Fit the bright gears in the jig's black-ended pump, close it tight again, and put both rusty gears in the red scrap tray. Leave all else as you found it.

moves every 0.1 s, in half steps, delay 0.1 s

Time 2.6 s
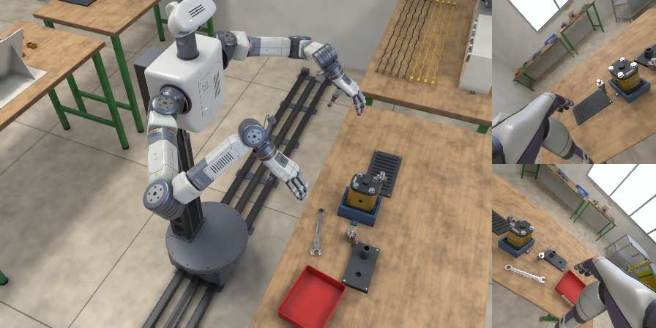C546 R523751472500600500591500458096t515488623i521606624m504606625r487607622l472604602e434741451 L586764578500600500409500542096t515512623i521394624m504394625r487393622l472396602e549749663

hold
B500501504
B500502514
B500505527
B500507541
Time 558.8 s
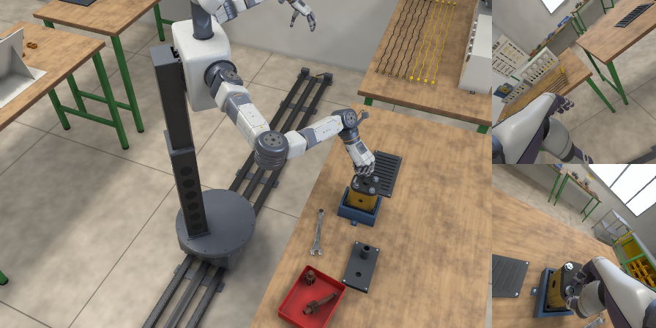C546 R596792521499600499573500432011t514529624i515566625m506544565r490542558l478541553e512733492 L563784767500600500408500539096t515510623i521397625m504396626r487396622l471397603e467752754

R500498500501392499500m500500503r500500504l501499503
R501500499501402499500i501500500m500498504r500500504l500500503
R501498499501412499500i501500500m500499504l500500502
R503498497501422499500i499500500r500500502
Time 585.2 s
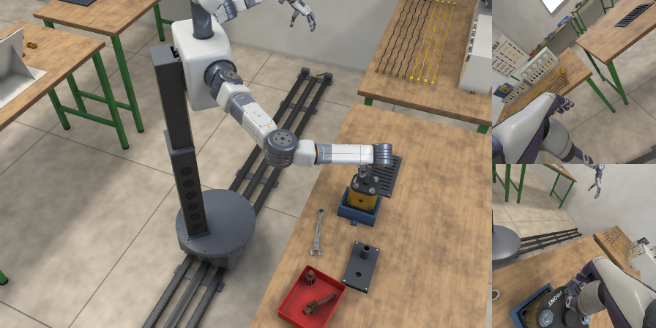C546 R596793521500600501500499600007t515530625i516560625m507544574r490540566l478539560e520736497 L563784767500600500408500539096t515510623i521397625m504396626r487396622l471397603e467752754

R500500500m500500497r500500497l501500497
Ri502487495m500500497r500500497
Rm500500497r500500497l501500498
R500500500499504499500m500500497r500500497l500500498
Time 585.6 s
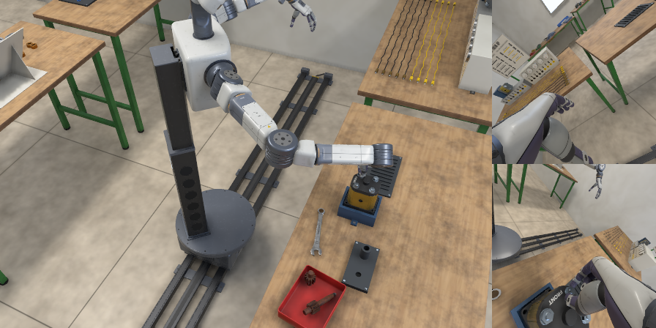C546 R596793521500600501500499600004t515533624i516560625m507544571r490540563l479539557e520736497 L563784767500600500408500539096t515510623i521397625m504396626r487396622l471397603e467752754

R500500500499520499500i502488496m500500497r500500497l500500498
R500500500500546500500
R500500500500574500500m500500497r500501497l500501498
R499500499500596500500
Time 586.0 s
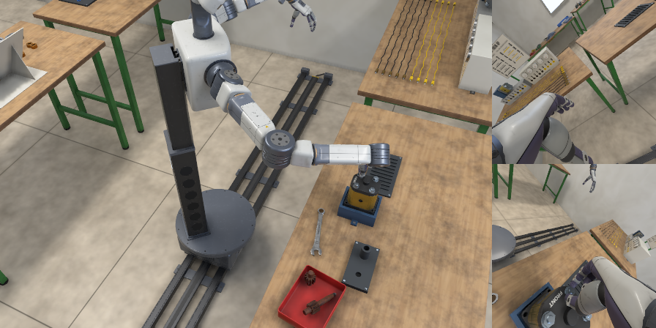C546 R596793521500600500514500599004t515533624i516560625m507544567r490540559l479539554e517735495 L563784767500600500408500539096t515510623i521397625m504396626r487396622l471397603e467752754

R499500499500604500500m500500497l500501498
R499500499501596499500
R500500500501586499500m500501498r499501499l500501499
R500500500500580500500
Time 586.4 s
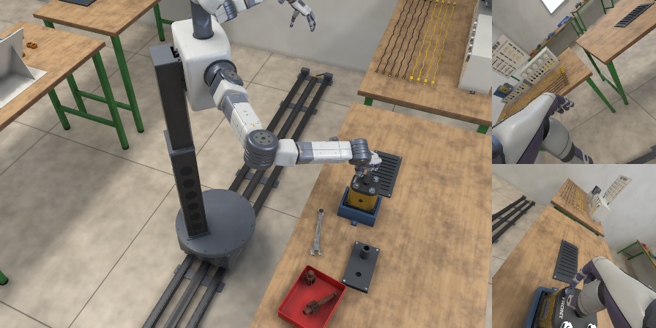C546 R596793521499600500566501575004t514533624i516560625m507544564r490541557l478541552e503728488 L563784767500600500408500539096t515510623i521397625m504396626r487396622l471397603e467752754

R499500499500576500500
R499500499499574499500r500502499e487496495
R497500500499572499500
R497500500500578500500
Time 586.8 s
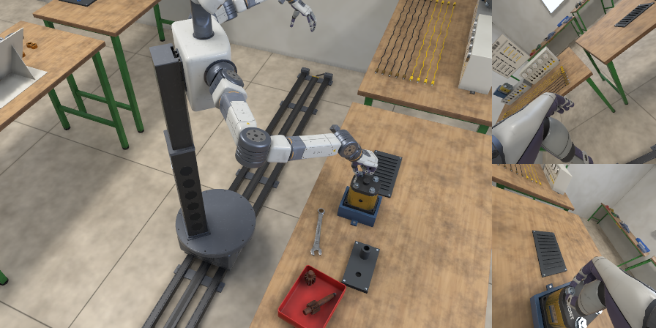C546 R596793521500600500595500531004t514534624i516560625m507545562r490542556l478541551e498725487 L563784767500600500408500539096t515510623i521397625m504396626r487396622l471397603e467752754

R499500499500586500500
R500500500500594500500t504512496
R500500500499606501500
R500500500499620501500
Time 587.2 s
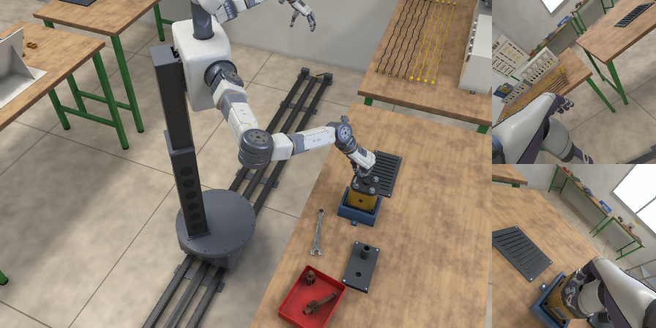C546 R596793521500600501595500470004t514534624i516561625m507545562r490543556l478541551e501727488 L563784767500600500408500539096t515510623i521397625m504396626r487396622l471397603e467752754

R500500500499626501500
R500500500499628501500e600548555
R499500501500630503500
R499500501498626504500t503511497i502489496
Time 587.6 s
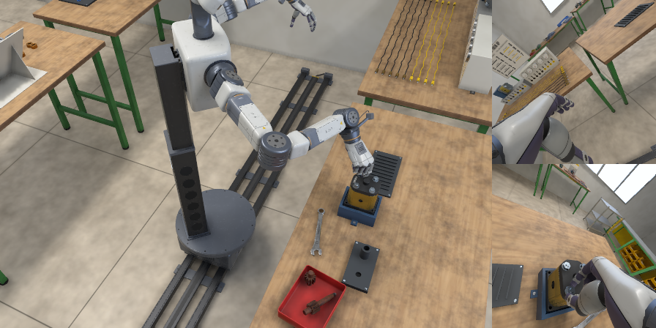C546 R596793521501600501542500409004t515534624i516560625m507545562r490543556l478541551e517736495 L563784767500600500408500539096t515510623i521397625m504396626r487396622l471397603e467752754

R497500503498586504500t501505499i500495499
R497500503498528504500t500499500i500501500
R497500500500468503500t500497500i500503500
R497500500500428503500t500496500i500503500
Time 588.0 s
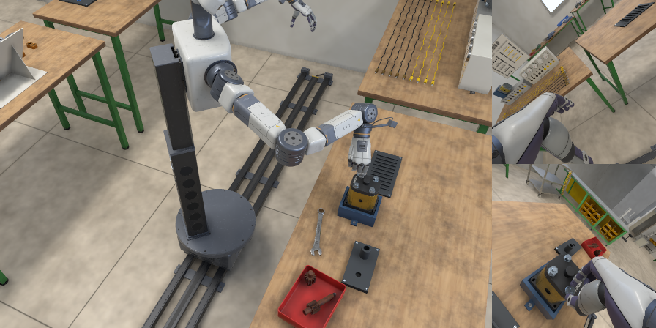C546 R596793521501600500486500401006t515533624i515562625m507545562r490543556l478541551e528741503 L563784767500600500408500539096t515510623i521397625m504396626r487396622l471397603e467752754

R497500500500400500500i500502500
R499500499500384500500
R499500499500376500500
R499500499500374500500
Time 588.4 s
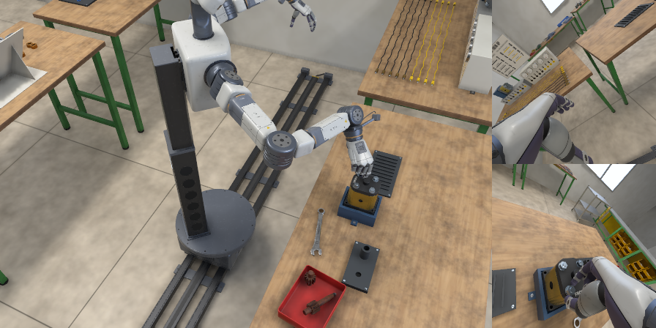C546 R596793521500600500546500411011t515529624i516565625m507545562r490543556l478541551e517736495 L563784767500600500408500539096t515510623i521397625m504396626r487396622l471397603e467752754

R499500499500382500500m500499502r500499501l500499501
R499500499501394499500t500499500m500499504r500498504
R500500500501406499500r500498502l500500502
R501500499503416500500r500500502l501500502
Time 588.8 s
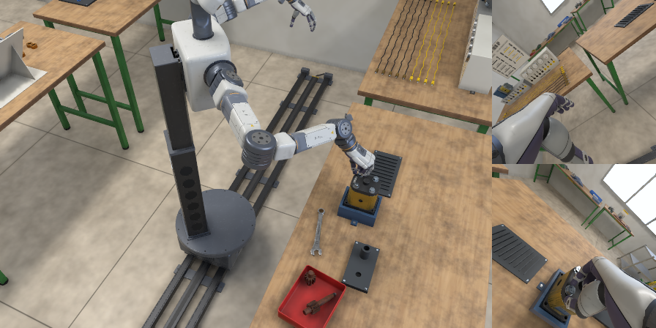C546 R596793521499600499596501472011t515529624i516565625m507544564r490542557l478541552e501727488 L563784767501600500408500539096t515510623i521397625m504396626r487396622l471397603e467752754

R503500497503422500500
R503500497501426499500
R503500497501428499500
R501500499500426500500m500500502r500500502l500500502
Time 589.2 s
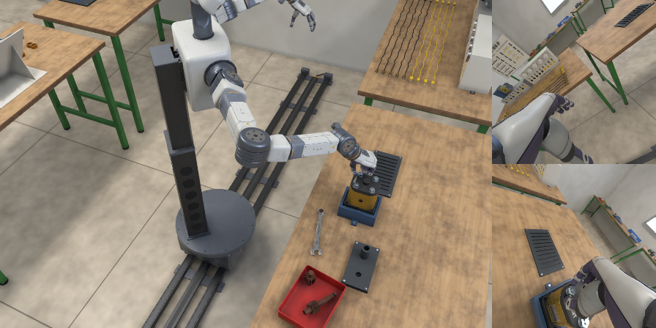C546 R596793521499600500597501526011t514529624i516565625m507544566r490542559l478541554e498725487 L563784767500600500408500539096t515510623i521397625m504396626r487396622l471397603e467752754

R503500500500424500500i499500500m499501504r500498503
R501500501501420499500r500498504
R501500501501406499500t501499500m500500502l500500502
R501500501500396500500t501504500i501495500m500499505r500500504l501498504
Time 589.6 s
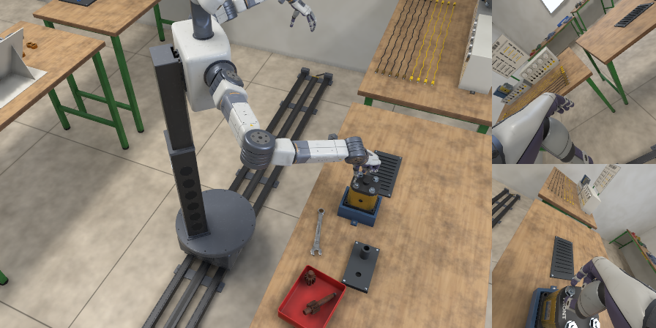C546 R596793521500600499576501565012t514528624i515566625m506545569r490540562l478541555e503728488 L563784767500600500408500539096t515510623i521397625m504396626r487396622l471397603e467752754

R500500503500402500500e578536534
R500500503501420501500t500504500i501495500
R501498501500444500500t500499500i500498500
R500500500499466501500t500504498i500495498m500500499r500500499
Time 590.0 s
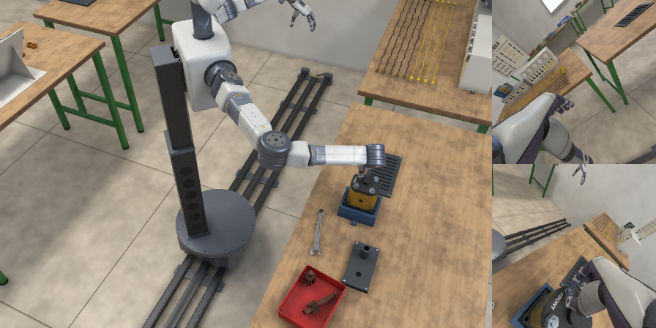C546 R596793521501600501515499599006t516531624i516562626m506544574r490540566l479539559e516735494 L563784767500600500408500539096t515510623i521397625m504396626r487396622l471397603e467752754

Rt500510497i501490497m500500497r500500497l500500498
R499500499499504501500t501514496i502487495l501500497
R499500499499532501500m500500497r500500497
R499500499500560500500t500513496m500500497r500500497l501501497
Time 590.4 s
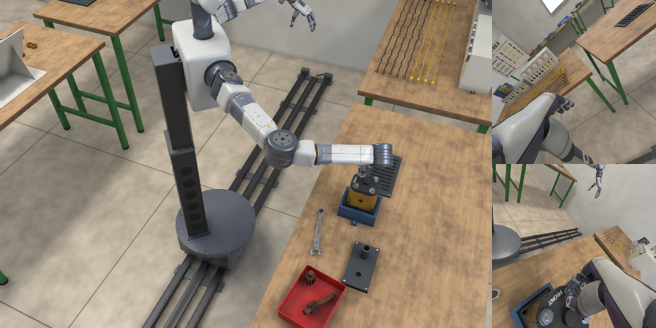C546 R596793521500600500502500600005t516532624i516559625m506544572r490540564l479539558e520736496 L563784767500600500408500539096t515510623i521397625m504396626r487396622l471397603e467752754

R499500499500588500500m500500497r500500497
R497500497500604500500m500500497r500500497l500500498
R499500499500604500500t503513496m500500497r500500497l500500498
R499500499500592497500
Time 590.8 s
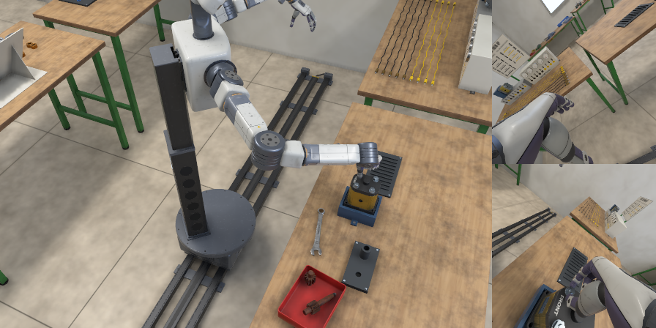C546 R596793521499600500552501586004t514533623i516559625m506544568r491540560l479539555e508731490 L563784767500600500408500539096t515510623i521397625m504396626r487396622l471397603e467752754

R499500499500582497500t504512497i502487496m500500497r500501498l500501498
R499500499500576500500
R497500500500576500500m500500497r499501498
R499500501500576500500
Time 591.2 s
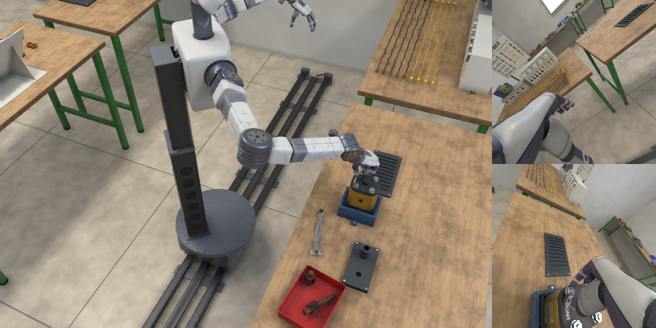C546 R596793521500600500587500549004t514533624i516560625m507544565r491540558l479540552e499726487 L563784767500600500408500539096t515510623i521397625m504396626r487396622l471397603e467752754

R497500500499574499500t503511497m500501498r499501499l500501499
R499500501499580499500
R499500501499590499500
R499500501500600500500r500502499
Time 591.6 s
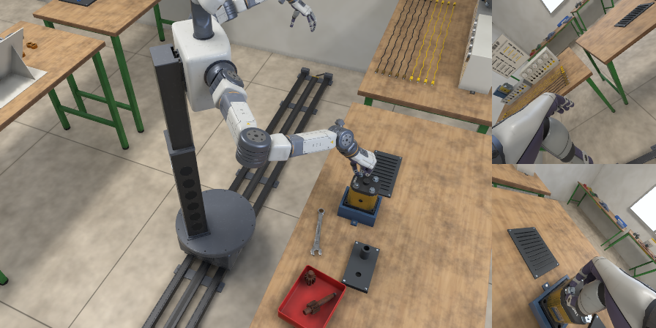C546 R596793521500600500600500493004t514534624i516561625m507545562r490541557l478541551e499725487 L563784767500600500408500539096t515510623i521397625m504396626r487396622l471397603e467752754

R499500501500612500500
R499500501499624501500e588552536
R499500501499630501500
R499500501499628501500
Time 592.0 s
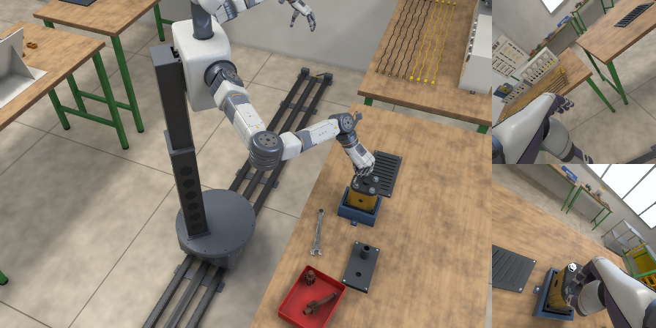C546 R596793521501600501569501427004t515534624i516560625m507545562r490543556l478541551e510733491 L563784767500600500408500539096t515510623i521397625m504396626r487396622l471397603e467752754

R499500501499628501500
R497500503497610503500t502507498i501492497
R498498504497558503500t500501500i500499500e542514534
R499498501497498503500t500498500i500502500
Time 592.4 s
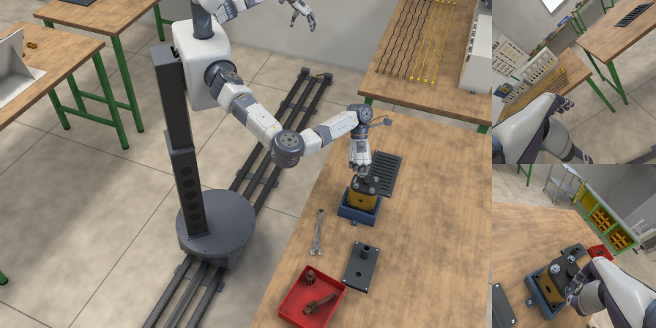C546 R596793521501600501493501400005t515533624i516560625m507545562r490543556l478541551e527742502 L563784767500600500408500539096t515510623i521397625m504396626r487396622l471397603e467752754

R499498501499446501500t500496500i500503500
R497498500497412500500t500496500i500503500
R499500499497390500500
R499500499499378499500t500499500
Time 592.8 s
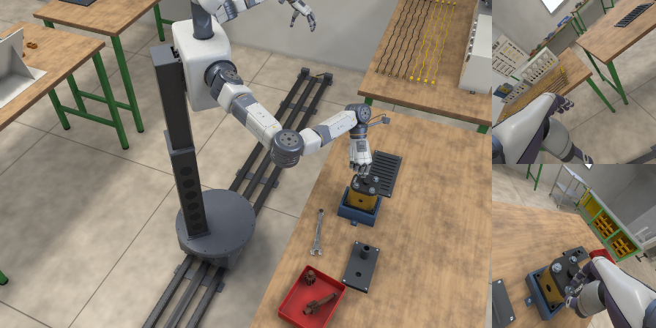C546 R596793521500600499517499401010t515529624i516564626m507545562r490543556l478541551e523739499 L563784767500600500408500539096t515510623i521397625m504396626r487396622l471397603e467752754

R499500499499372499500m500500501r500500501l500500501
R497498500499376496500i499501500m500499505r500498504l500500503
R497498500499386496500t500499500m500499506r500499503l500499503
R500498500500396497500m500499508r500498506l501497504
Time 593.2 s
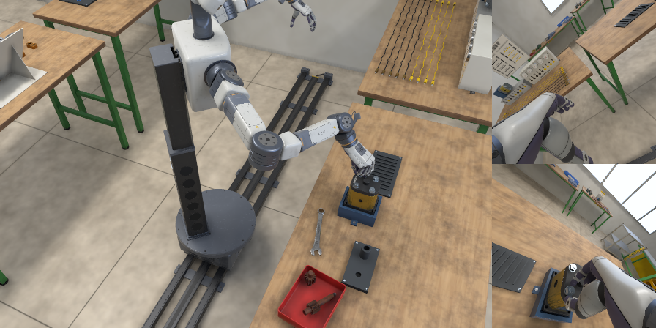C546 R596793521502600498585498447011t515529624i516565626m507545564r490542557l478541552e505730489 L563784767500600500408500539096t515510623i521397625m504396626r487396622l471397603e467752754

R501500499501408499500r500499505l501498503
R503500497503422497500m500499503r500499504l501499503
R502498496503432497500m500500502r500500502
R502498496502436496500r500500502l500500502
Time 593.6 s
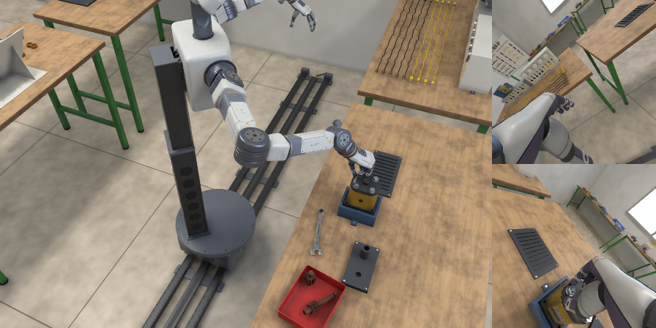C546 R596793521503600500600497508012t515528624i515566626m507543572r490540564l479539557e497724487 L563784767500600500408500539096t515510623i521397625m504396626r487396622l471397603e467752754

R503500497502436496500m499500502
R503500497501434499500
R503500500501434499500m500500501l500500501
R501500501501432499500
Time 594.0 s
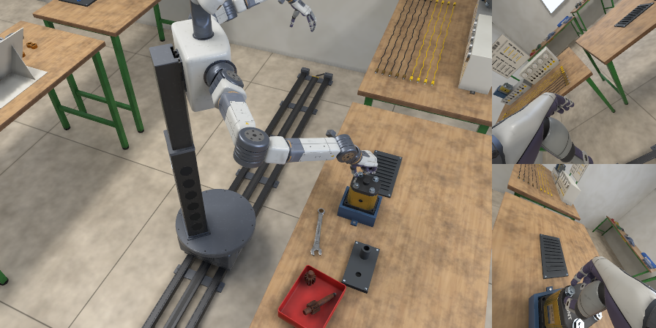C546 R596793521504600502587495549012t515528624i515566626m506543573r490540565l478539559e498725487 L563784767500600500408500539096t515510623i521397625m504396626r487396622l471397603e467752754

R500500500501420499500
R503500500501404499500
R503500500504402499500
R501502501503412500500e579532539
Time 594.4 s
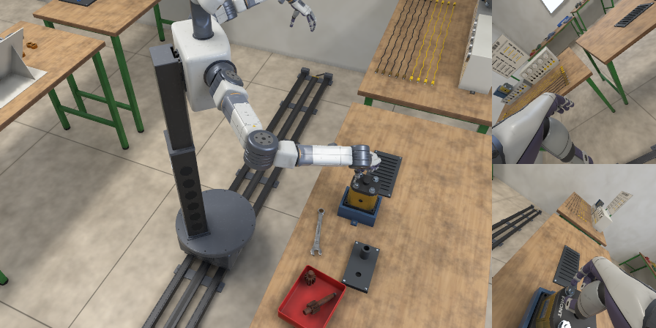C546 R596793521503600505549494587012t515528624i515566626m507543574r490540565l478539559e506731489 L563784767500600500408500539096t515510623i521397625m504396626r487396622l471397603e467752754

R501500501503432500500
R501500501500456500500
R499502499499478501500
R499500499r500500501
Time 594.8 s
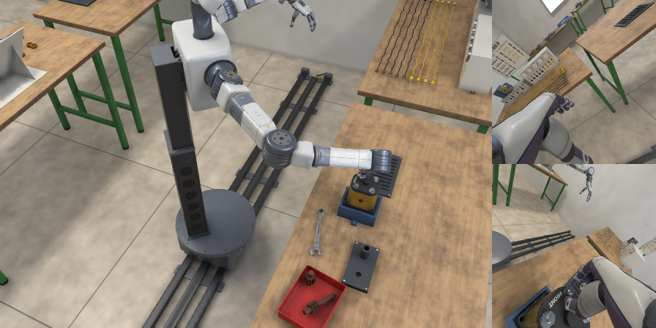C546 R596793521501600509503491600012t515528624i515566626m507543574r490540566l478539559e519736496 L563784767500600500408500539096t515510623i521397625m504396626r487396622l471397603e467752754

hold
hold
hold
hold
R500500500500498500500
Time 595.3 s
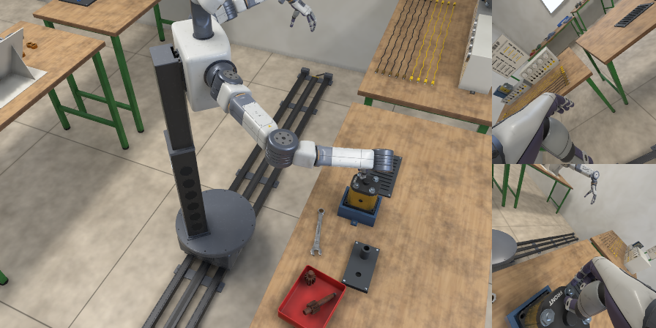C546 R596793521500600508500492600012t515528624i515566626m507543574r490540566l478539559e520736497 L563784767500600500408500539096t515510623i521397625m504396626r487396622l471397603e467752754

R500502500500502500500
R500502497500510500500
R499502499500512500500
R499502499500508500500
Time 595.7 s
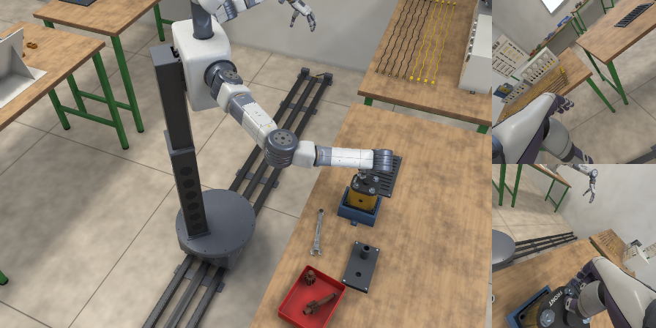C546 R596793521500600508504492600011t515528624i515566626m507543574r490540566l478539559e520736497 L563784767500600500408500539096t515510623i521397625m504396626r487396622l471397603e467752754

hold
hold
Rt501504501i501494500
hold
Rt501505500i501493500
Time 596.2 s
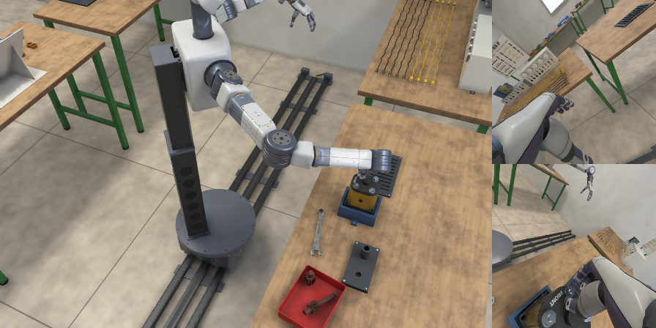C546 R596793521501600508506492600011t515528624i515565626m507543574r490540566l478539559e519736496 L563784767500600500408500539096t515510623i521397625m504396626r487396622l471397603e467752754

Rt500507499i500498499
hold
Ri501492498
Rt502517494i503479493m500500498r500500497l501501498
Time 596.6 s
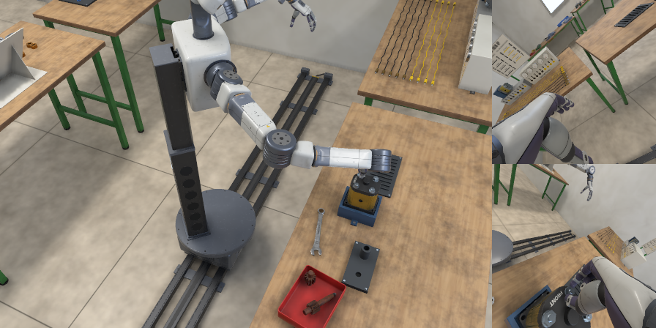C546 R596793521501600508506492600005t515533625i516562626m507543574r490540566l478539559e519736496 L563784767500600500408500539096t515510623i521397625m504396626r487396622l471397603e467752754

Rt503528488i505469486m500500497
Rt504532485i507467483m500500497r500500497l501501497
Rm500500497r500500497
Rm500500497r500500497l500500498
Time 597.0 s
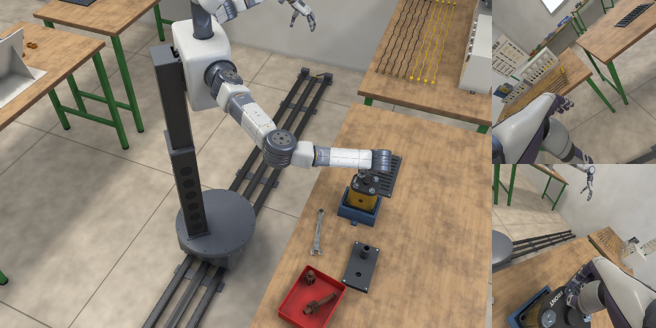C546 R596793521501600508506492600002t515534624i516559626m507543571r490540563l479540557e519736496 L563784767500600500408500539096t515510623i521397625m504396626r487396622l471397603e467752754

Ri506468484m500500497r500500497l500500498
hold
Rm500500497r500501497l500501498
R500502500500508500500
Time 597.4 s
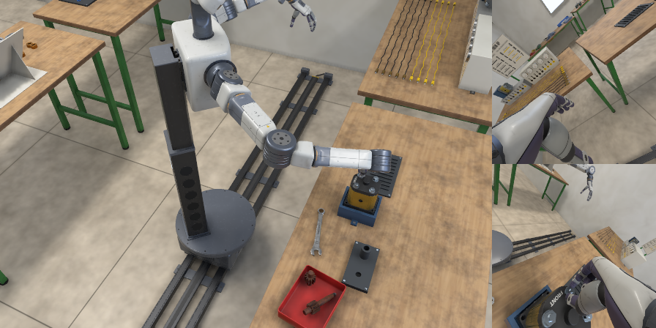C546 R596793521501600508506492600002t515534624i516559626m507544568r490540560l479540554e519736496 L563784767500600500408500539096t515510623i521397625m504396626r487396622l471397603e467752754

R500502500500520500500t504530486m500500497r500501497l500501498
R500502500500544500500
R499502499500566500500
R499502499500586500500t506531486m500501498r499501499l500501499
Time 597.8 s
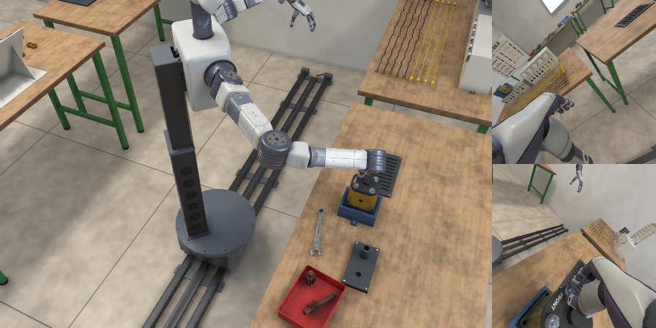C546 R596793521502600507525493597002t513534624i517559626m507544564r490541557l478541552e515734494 L563784767500600500408500539096t515510623i521397625m504396626r487396622l471397603e467752754

R500502497500596500500
R500502497500592500500t509531486m500501499r500502499
R500502497500578497500
R500502497500566497500
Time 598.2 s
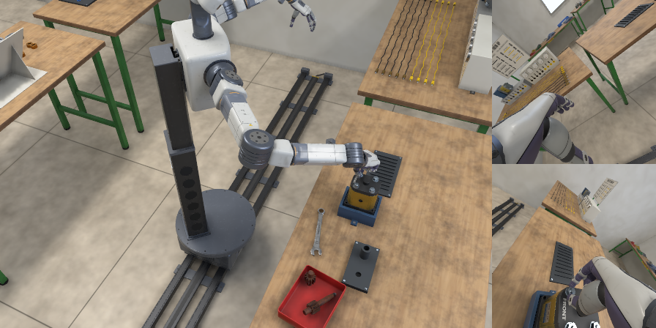C546 R596793521504600505571493570002t511535624i517559626m507545563r490542556l478542551e501727488 L563784767501600500408500539096t515510623i521397625m504396626r487396622l471397603e467752754

R500502497499562499500
R499502499500560500500t510531486
R499502499500560500500
R499502499500558500500
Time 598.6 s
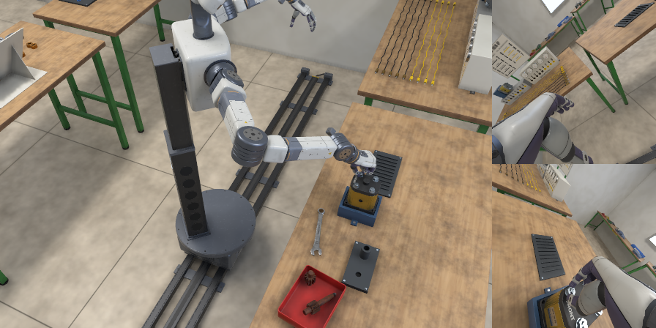C546 R596793521507600502594493533002t512534624i517559626m507545563r490543556l478542551e496723486 L563784767500600500408500539096t515510623i521397625m504396626r487396622l471397603e467752754

R499502499500558500500
R499504499499564501500
R499504499499578501500
R499502499499588499500t510530486i505468484
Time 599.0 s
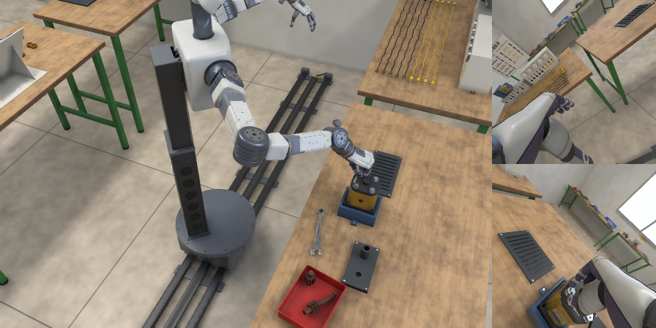C546 R596793521507600500599493487003t513535624i517559626m507545563r490543556l478542551e497723486 L563784767500600500408500539096t515510623i521397625m504396626r487396622l471397603e467752754

R499502499499582499500
R499502499499572501500
R499502499499560501500
R497502500499554501500
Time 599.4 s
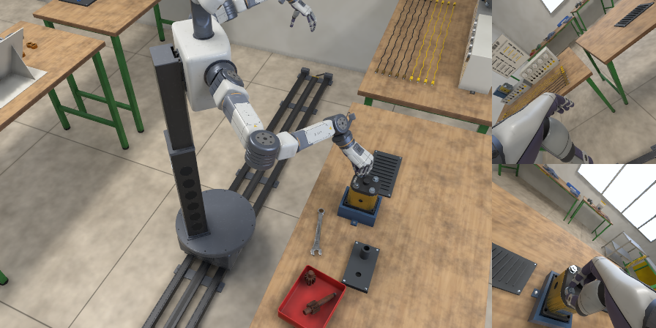C546 R596793521507600496582492444003t514534624i517559626m507545563r490543556l478542551e505730489 L563784767500600500408500539096t515510623i521397625m504396626r487396622l471397603e467752754

R497502500499550501500
R497502500500544503500
R497502500500532503500t511531486
R497502500499520501500e521506511
